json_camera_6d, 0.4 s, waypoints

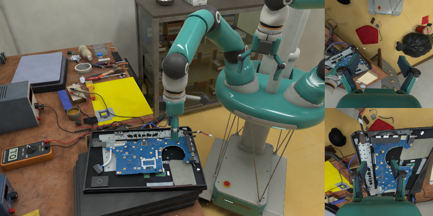R 35 71 829, 0 80 59, 8 59 -80, 62. L 295 -103 779, -1 79 61, 91 26 -32, 96. Camera 1465, 1 -79 -61
{"right": {"position": [0.035, 0.071, 0.829], "rotation": [0.997, -0.048, 0.066, 0.082, 0.593, -0.801], "gripper": 0.062}, "left": {"position": [0.295, -0.103, 0.779], "rotation": [0.409, -0.553, 0.726, 0.912, 0.256, -0.319], "gripper": 0.096}}

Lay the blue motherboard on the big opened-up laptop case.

{"right": {"position": [0.048, 0.022, 0.804], "rotation": [0.997, -0.050, 0.066, 0.082, 0.594, -0.801], "gripper": 0.062}, "left": {"position": [0.295, -0.103, 0.779], "rotation": [0.409, -0.552, 0.726, 0.912, 0.256, -0.319], "gripper": 0.096}}
